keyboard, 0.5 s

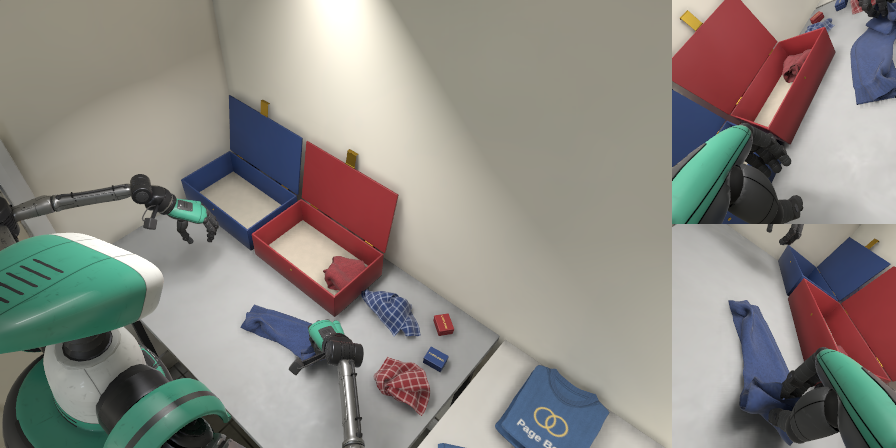R -54 1152 660, -5 99 11, -36 -12 92, 4, tips 16 34 125, 23 52 126, 3 54 126, -13 48 122, -28 49 109. L -388 1071 963, 0 100 1, -98 0 -20, 36, tips 15 -21 124, 21 -72 125, 4 -72 125, -12 -72 121, -27 -75 109. Base. Camera 1205, -1 73 69, 100 1 0

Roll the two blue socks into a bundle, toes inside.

R> a6 r14 w10 k6 q5 l2 x4
